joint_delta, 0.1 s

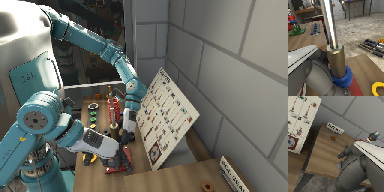R joints 16 17 -5 134 17 -102 23, 439 -220 921, 0 14 -99, 100 -4 0, 72, tips 15 -12 123, 16 105 124, 6 44 74. L joints 64 25 -87 81 104 -44 -17, 403 -17 802, -47 -23 -85, -43 90 0, 44, tips 15 -6 125, 15 -88 125, 7 -44 74. Torso joints 303. Base. Camera 573 -535 1329, -10 85 -51, 99 12 0

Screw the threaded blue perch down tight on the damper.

R500500499499499500500499t500500500i500500500m500500500 L498513494522482531539494t500497500i500505500m500500499 B500500500
